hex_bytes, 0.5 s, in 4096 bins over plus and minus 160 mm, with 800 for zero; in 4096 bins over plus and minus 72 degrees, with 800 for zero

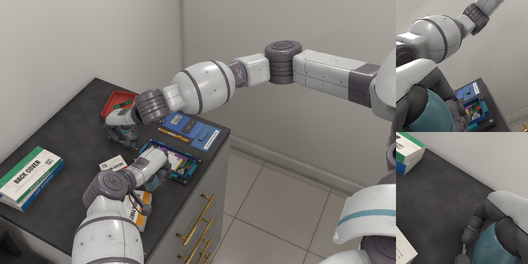R -243 1011 891, -5 100 3, -82 -6 57, 8, tips 25 38 133, 27 79 135, 8 54 93. L -87 946 710, 28 89 35, -39 44 -81, 0, tips 30 -55 100, 26 -60 154, 8 -54 93. Base. Camera 1911, 0 73 68, 100 0 0

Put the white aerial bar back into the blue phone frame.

800800800800800800FFF80084E80180E7A1802800800800800800800800800800FFF800800800800800800800800800800800800
